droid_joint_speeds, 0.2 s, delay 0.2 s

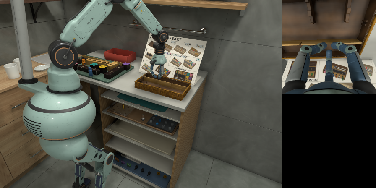R joints 34 34 95 5 44 -93, 423 -301 893, -1 -2 -100, 56 83 -2, 14, tips 0 -15 147, 13 7 146, -13 8 147. Torso joints 265. Base. Camera -613 -717 1390, 77 40 -50, 47 -88 2

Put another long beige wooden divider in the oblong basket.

[-0.52, -0.16, 0.23, -0.09, -0.09, 0.58, 0.90, 0.000, 0.000, 0.000, 0.000, 0.000, 0.000, 0.000, 0.000, 0.000, 0.000, 0.000, 0.000, 0.00]
